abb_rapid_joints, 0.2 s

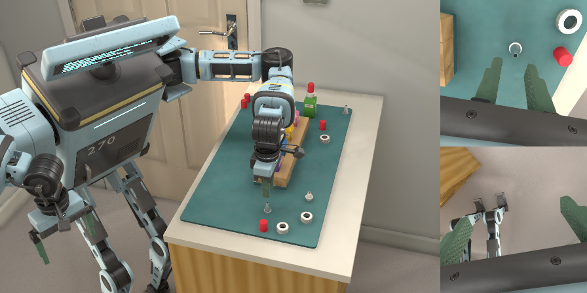R joints 8 126 25 128 117 -70 48, 385 -314 194, 0 0 -100, 0 -100 0, 110. L joints 119 46 -93 104 89 -88 86, 511 226 90, 0 1 -100, 47 -88 -1, 29. Torso joints 380. Base. Camera 1264 -571 1074, -61 51 -60, 68 73 -6
T_ROB_R: MoveAbsJ [8.4,126.3,24.9,128.4,117.3,-69.7,47.9], vmax, fine, tool0;
T_ROB_R: g_MoveTo 110.0;
T_ROB_L: MoveAbsJ [119.3,45.6,-92.7,103.7,89.5,-88.1,86.1], vmax, fine, tool0;
T_ROB_L: g_MoveTo 29.3;
Set_torso [380.2];
Set_base [0.0,0.0,0.0];

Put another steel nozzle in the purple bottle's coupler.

T_ROB_R: MoveAbsJ [8.5,126.2,24.9,128.4,117.3,-69.8,47.9], vmax, fine, tool0;
T_ROB_L: MoveAbsJ [117.9,45.1,-93.5,103.3,87.9,-86.2,86.3], vmax, fine, tool0;
